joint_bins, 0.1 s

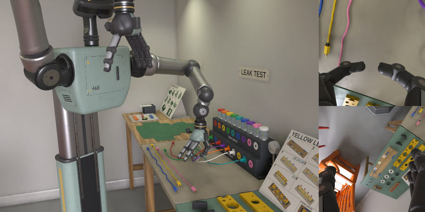R joints 160 22 -130 100 -77 60 62, 457 -164 583, 0 0 -100, 0 100 0, 126, tips 0 -75 145, 23 74 147, 0 74 147, -23 74 147. L joints 62 78 -90 121 -67 -14 23, 343 367 94, -3 -7 -100, 27 96 -8, 20, tips 0 19 129, 23 -103 129, 0 -18 131, -23 -103 129. Torso joints 840. Base. Camera 1112 -753 628, -66 73 -20, 75 66 -4

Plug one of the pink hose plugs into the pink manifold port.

128 128 128 127 128 129 127 255 128 128 128 128 128 128 128 128 128 128 128 128 136 109 120 123 125 125 127 39 128 128 128 128 128 128 128 128 128 128 128 128 127 128 128 128
